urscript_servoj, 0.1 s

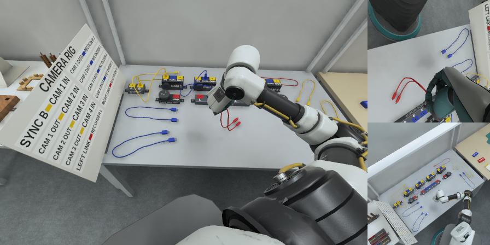R joints 8 65 136 65 -102 -50, 369 -387 956, 21 -61 -76, 12 79 -60, 0, tips 17 40 108, 19 52 109, 7 45 63, -10 43 55, -22 42 51. Torso joints 311. Base. Head -29 50. Camera 88 -42 1403, 52 -31 -80, -48 -88 3
servoj([0.1342, 1.1309, 2.3823, 1.1277, -1.7725, -0.8713])
rq_move(255)
set_thumb([0.017, 0.040, 0.108])
set_index([0.019, 0.052, 0.109])
set_middle([0.007, 0.045, 0.063])
set_ring([-0.010, 0.043, 0.055])
set_little([-0.022, 0.042, 0.051])
set_torso([0.311])
set_base([0.000, 0.000, 0.0000])
set_head([-0.4992, 0.8669])

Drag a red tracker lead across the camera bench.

servoj([0.0686, 1.1279, 2.3703, 1.2433, -1.6509, -1.0009])
set_thumb([0.020, 0.059, 0.095])
set_index([0.022, 0.035, 0.097])
set_ring([-0.010, 0.044, 0.055])
set_base([0.000, 0.000, -0.0002])
